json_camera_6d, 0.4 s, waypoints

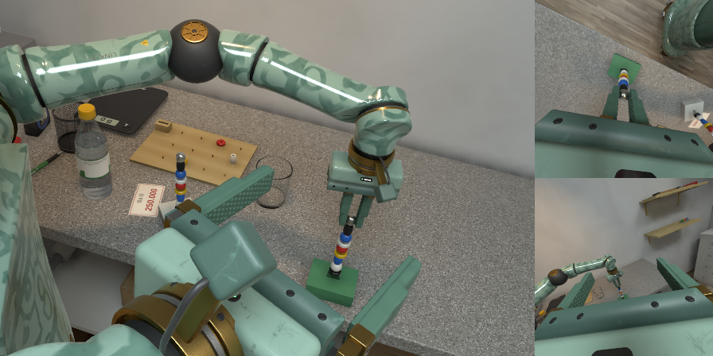R 39 34 359, 62 -40 68, 77 49 -41, 110. L 142 68 895, -11 76 64, -99 -15 1, 17. Base. Camera 1699, 11 -76 -64
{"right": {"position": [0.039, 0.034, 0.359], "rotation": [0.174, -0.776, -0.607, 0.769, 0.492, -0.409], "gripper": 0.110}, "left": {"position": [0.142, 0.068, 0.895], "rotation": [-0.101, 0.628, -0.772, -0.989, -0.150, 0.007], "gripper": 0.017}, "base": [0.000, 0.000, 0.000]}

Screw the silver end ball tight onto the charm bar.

{"right": {"position": [0.040, 0.034, 0.359], "rotation": [0.173, -0.776, -0.607, 0.769, 0.491, -0.409], "gripper": 0.110}, "left": {"position": [0.142, 0.069, 0.895], "rotation": [-0.829, 0.287, -0.480, -0.549, -0.576, 0.605], "gripper": 0.011}, "base": [0.000, 0.000, 0.000]}
